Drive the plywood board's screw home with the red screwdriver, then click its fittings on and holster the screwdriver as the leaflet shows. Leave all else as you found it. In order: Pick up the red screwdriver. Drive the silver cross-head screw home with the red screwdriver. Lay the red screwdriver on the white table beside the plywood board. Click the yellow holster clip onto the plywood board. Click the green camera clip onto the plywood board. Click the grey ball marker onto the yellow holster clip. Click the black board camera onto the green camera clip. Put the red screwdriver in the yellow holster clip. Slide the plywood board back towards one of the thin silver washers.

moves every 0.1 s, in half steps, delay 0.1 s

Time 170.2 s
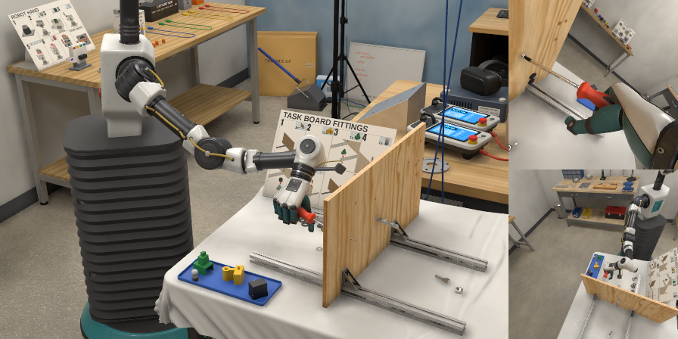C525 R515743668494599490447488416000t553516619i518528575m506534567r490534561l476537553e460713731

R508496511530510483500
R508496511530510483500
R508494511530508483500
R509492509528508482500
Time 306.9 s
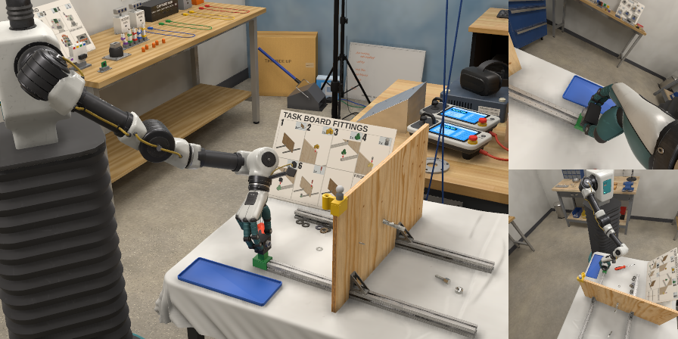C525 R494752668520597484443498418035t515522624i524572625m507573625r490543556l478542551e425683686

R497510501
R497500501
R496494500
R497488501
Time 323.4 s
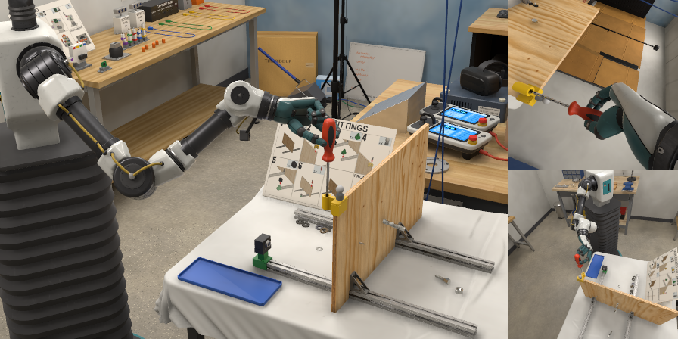C525 R533659624562537431575499566020t515530624i524563626m507566625r490543556l478542551e420681630

hold
R497502501
R497510501
R497524501
R496534503
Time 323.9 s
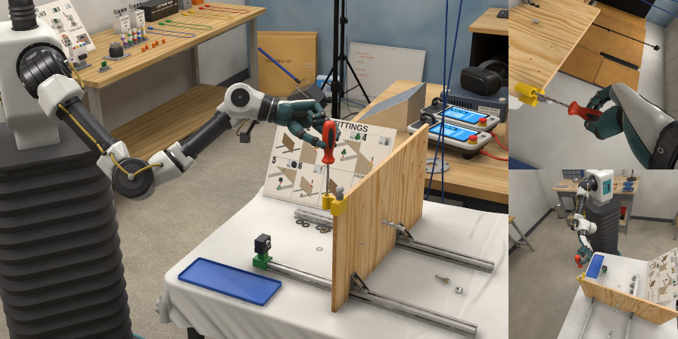C525 R533661624562537431575499566020t515530624i524563626m507566625r490543556l478542551e419682629

R496546503
R496552503
R497554501t505539481i496476489m499480490
R497554501
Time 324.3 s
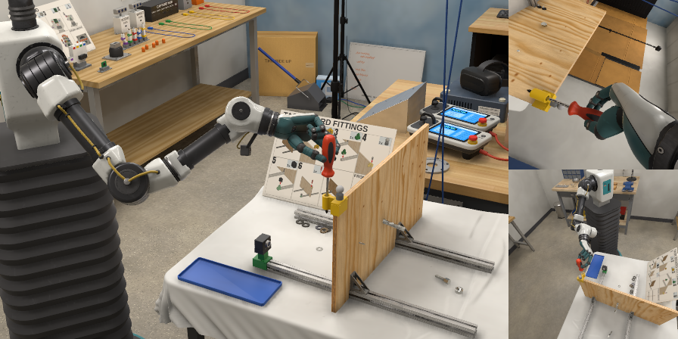C525 R533670624562537431575499566020t515530624i525563626m507566625r490543556l478542551e416685629

R497548501
R496538503
R495526502i490479491m497482492
R495518502
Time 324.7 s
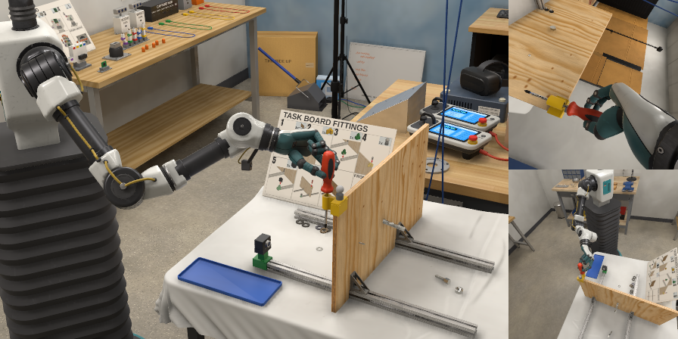C525 R533679624562537431575498566019t516528624i530560625m508564624r490543556l478542551e413688630

R496508500t505542479i492478490
R497504501
hold
hold
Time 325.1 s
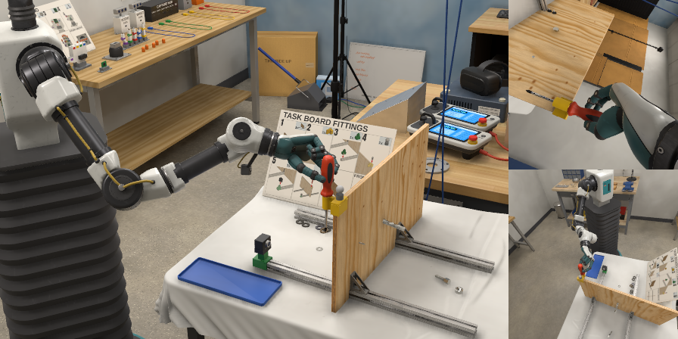C525 R532681624562536431575498566019t515528624i530561625m507565624r490543556l478542551e412689630

hold
hold
Rt503523493i493487496m499490497
Rt501500500i499500500m500499500
Rt500498500i501502500m500502500
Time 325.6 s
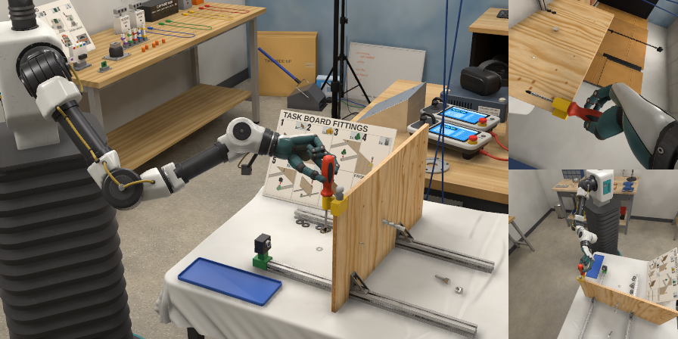C525 R533681624562536431575498566019t515528624i530560625m507565624r490543556l478542551e412689631

Rt500496500i502504500m500504500
Rt500492499i502512499m500511500r500499502l500499501
Rt500483499i497522499m500520500r500498504l501498505
Rt500487499i495517500m500514500r500499503l500499503
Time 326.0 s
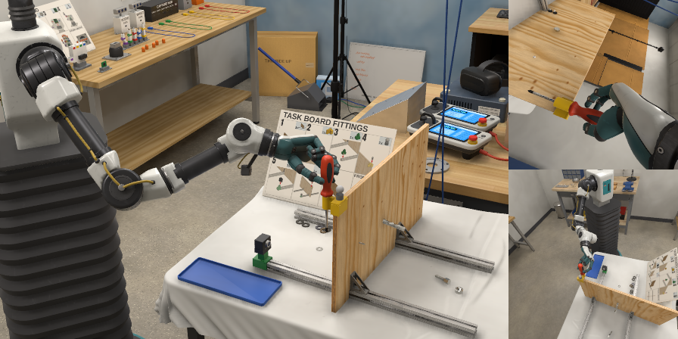C525 R532682624562537431575499566034t515521624i531569625m507572625r490542557l478541552e412689630

Rt500493500m500506500r500499506l501498504
Ri496501500r500499505l501498503
Ri497499500l501498503
R496494505l500500502
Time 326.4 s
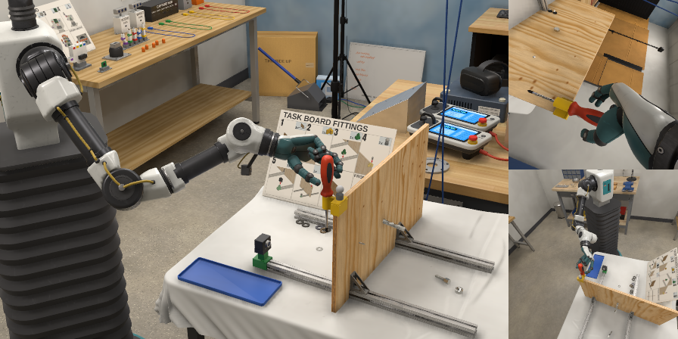C525 R532682624562537431575499566056t515511624i526582625m507582625r490540563l479539557e412689630

R491490509r500500502
R483484516l500500501
R475476526l500500502
R465468536
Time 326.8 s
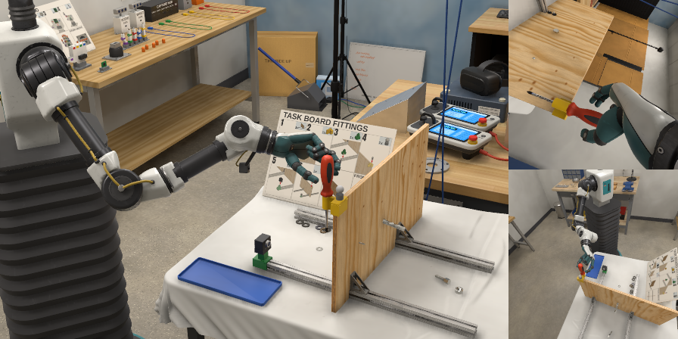C525 R531680626562537431575499566055t515511624i524582625m507582625r490540566l479539558e411689631

R454466545
R442470552
R427478556
R419482559
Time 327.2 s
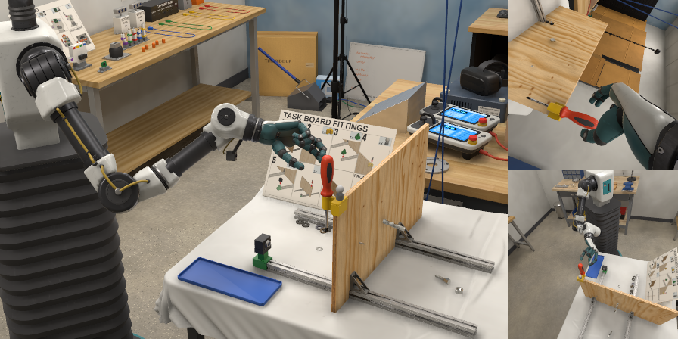C525 R524676633562536431575498567055t515511624i524582625m507582625r490540566l478539560e408692632

R417486558
R428488550
R446492539
R467496522
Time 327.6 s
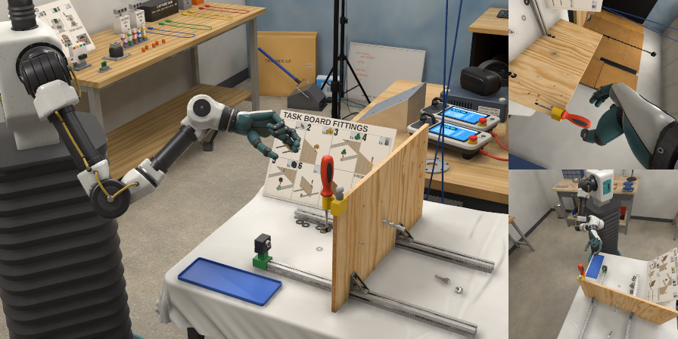C525 R507673644562536431575498567055t515511624i524582625m507582625r490540566l478539560e401698637

R486498511
hold
hold
R499496502
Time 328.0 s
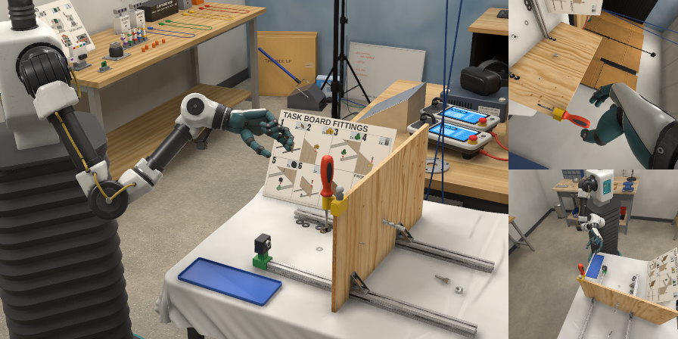C525 R505673646562537431575498566055t515511624i524582625m507582625r490540566l478539560e399700640

hold
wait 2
R500496504
hold
hold
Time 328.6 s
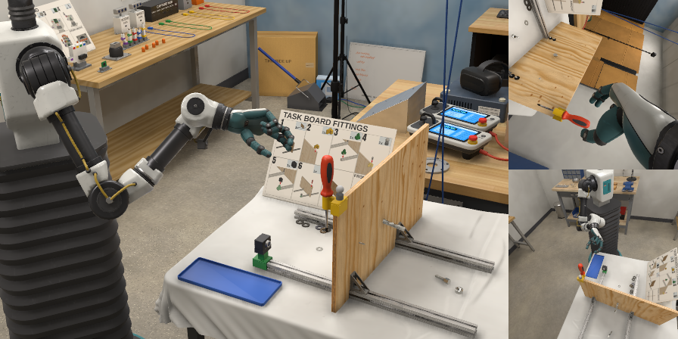C525 R505673646562537431575499566055t515511624i524582625m507582625r490540566l478539560e399700640

hold
R502508501501498503500
R505524503506498507500
R512554503512494512500
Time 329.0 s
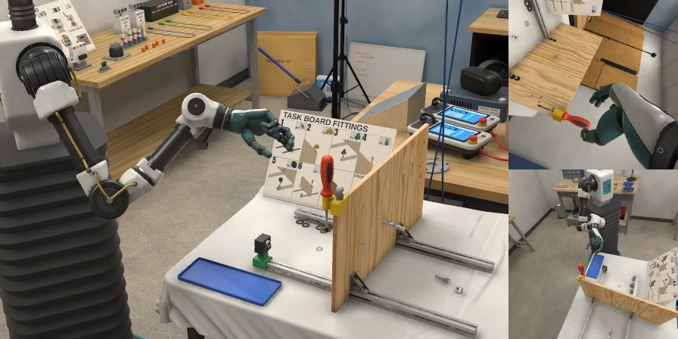C525 R505674646562538431574499567055t515511624i524582625m507582625r490540566l478539560e400700640

R515576505516492518500
R520596505520490523500
R522602504523490526500
R524606505523488526500
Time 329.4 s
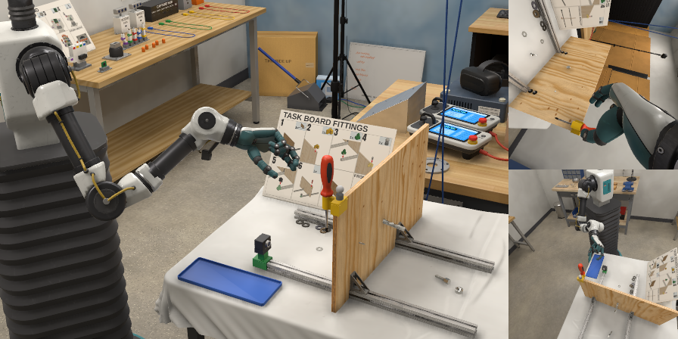C525 R509690647560552439571501570055t515511624i524582625m507582625r490540566l478539560e398700637

R526608506523488526500
R526608506523488526500
R524608505523488526500
R524608505523488526500
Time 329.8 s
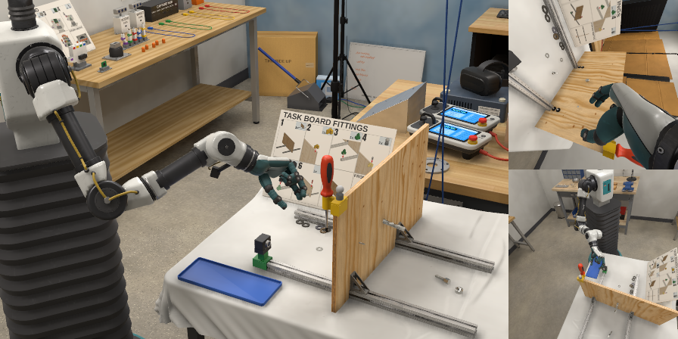C525 R514712648553570452565502576055t515511624i524582625m507582625r490540566l478539560e400698635

R524608505523488526500
R527608504525488527500
R527610504525488527500
R524604505522490524500
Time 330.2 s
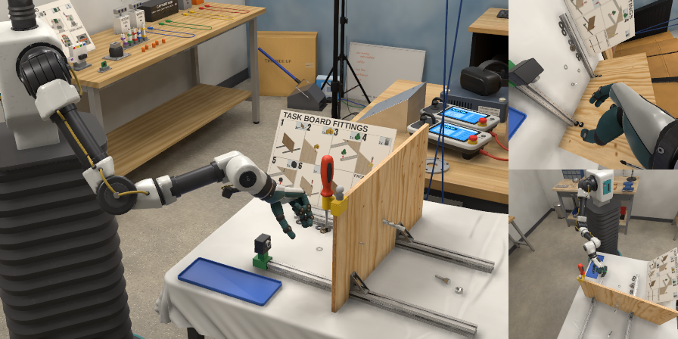C525 R518734649542585468559502581055t515511624i524582625m507582625r490540566l478539560e406696637

R518600504517492519500
R510588502512494512500
R504578502506496507500
R499566502503498504500
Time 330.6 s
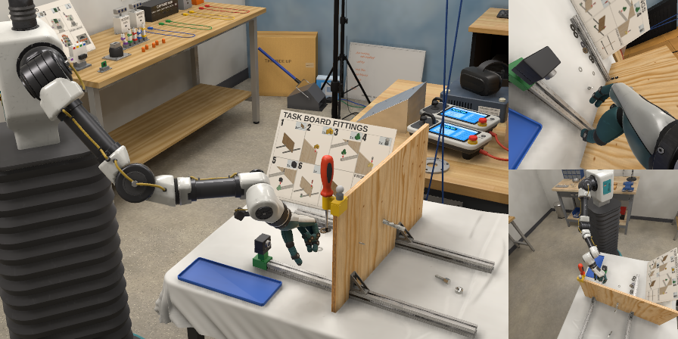C525 R522753650532592479555500584055t515511624i524582625m507582625r490540566l478539560e416691644

R497556501
R496544503
R496534503
R496522503
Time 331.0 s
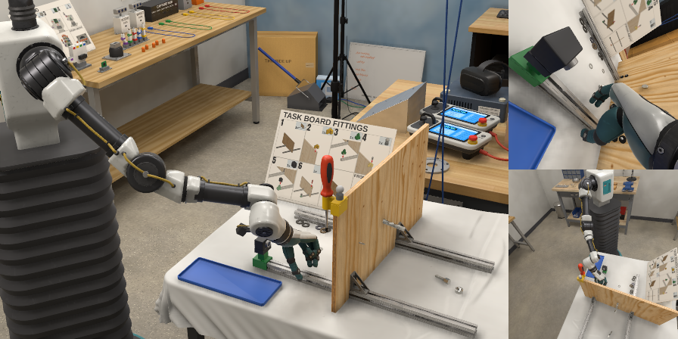C525 R522764650531593480554500584055t515511624i524582625m507582625r490540566l478539560e423687649

R497512501
hold
hold
hold
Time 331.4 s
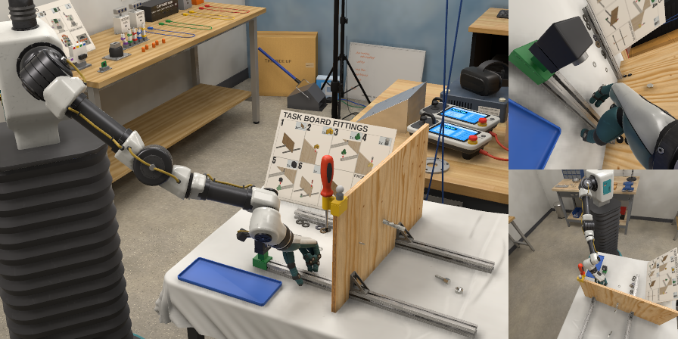C525 R522767650532593480554500584055t515511624i524582625m507582625r490540566l478539560e427683652

hold
hold
hold
R494494499
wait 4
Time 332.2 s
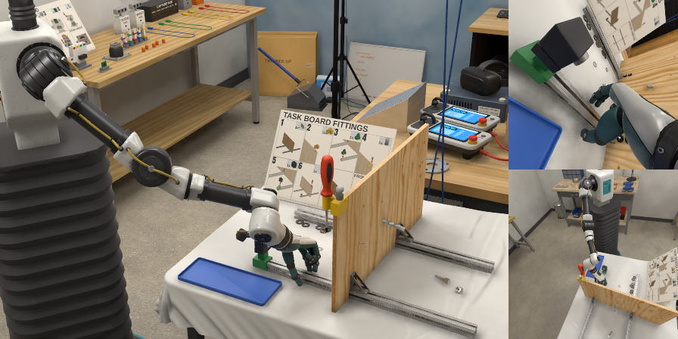C525 R522767650531593480554500584055t515511624i524582625m507582625r490540566l478539560e426684652

Rt500505500i500495500m499495500
hold
Rt500505500i500495500
Rt500504500i500495500m500496500
Rt500504500m500496500
